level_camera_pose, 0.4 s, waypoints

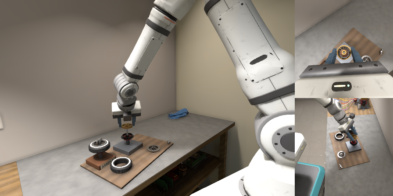R -100 236 677, -11 81 58, 98 0 19, 47. Camera 362, -1 18 98, 100 4 0
R475559419489581558598500519047

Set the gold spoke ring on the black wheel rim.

R475560419489581558598500519043
